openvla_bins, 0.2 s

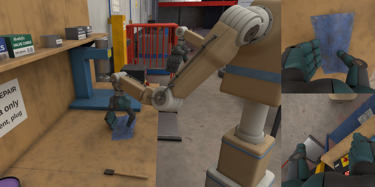R 303 -203 1466, 1 93 38, -78 25 -58, 156, tips 0 -96 181, 43 93 184, 14 93 184, -14 93 184, -43 93 184. L -115 169 1089, -2 92 39, 99 7 -11, 56, tips 0 45 181, 43 -38 184, 14 -38 184, -14 -38 184, -43 -38 184. Camera 596, -1 -93 -38

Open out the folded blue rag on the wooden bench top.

128 128 128 128 128 128 255 128 128 128 128 128 128 128 128 128 128 128 128 128 128 128 128 128 128 129 128 129 94 128 124 128 128 129 128 128 129 128 128 129 128 128 129 128
